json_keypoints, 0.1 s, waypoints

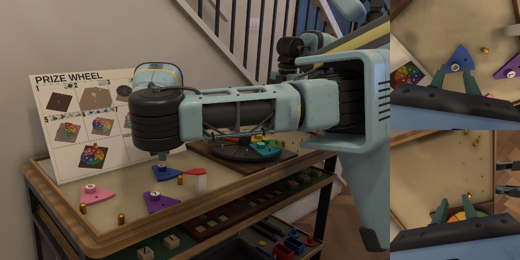R 450 -140 140, 0 0 -100, -100 0 0, 33. L 477 363 68, -1 -1 -100, -71 71 0, 40. Base. Camera -234 851 408, 73 -61 -30, -64 -77 2
{"right": {"points": [450.0, -140.0, 259.6, 476.3, -140.4, 139.5, 423.1, -140.2, 139.7]}, "left": {"points": [477.2, 364.3, 187.7, 455.2, 384.6, 67.6, 497.8, 342.2, 67.7]}, "base": [0.0, 0.0, 0.000]}

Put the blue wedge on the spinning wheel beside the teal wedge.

{"right": {"points": [449.7, -141.6, 260.0, 476.1, -141.4, 140.0, 423.0, -141.2, 140.0]}, "left": {"points": [479.0, 369.6, 182.6, 457.7, 391.0, 62.6, 500.0, 348.2, 62.6]}, "base": [0.3, 0.5, 0.001]}
